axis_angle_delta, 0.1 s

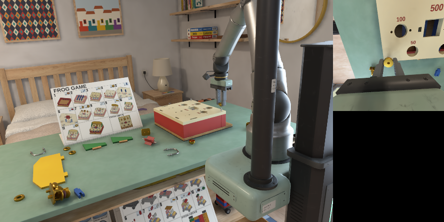R 479 -158 142, 0 0 -100, 100 4 0, 27. Base. Camera -510 645 502, 86 -43 -29, -46 -88 -7

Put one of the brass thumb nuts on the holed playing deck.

position: -0.1 -0.1 -0.3; gripper: 1.5
base: 0.0 0.0 0.0
